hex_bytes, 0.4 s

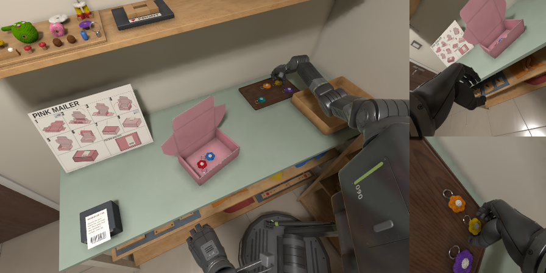R 421 797 1000, 18 98 10, -54 1 84, 57, tips 15 11 124, 21 83 125, 4 83 125, -13 84 121, -27 86 110. L -15 657 95, -7 99 12, 47 14 -87, 40, tips 15 -20 124, 21 -74 125, 4 -75 126, -12 -75 121, -28 -76 110. Base. Camera 1640, -4 80 60, 100 4 0

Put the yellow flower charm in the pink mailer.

8007FC8147F880580066680080080080D8077FF800800800800800800800800800800800800800800800955800800800800800800800800800800800800800800800800800800
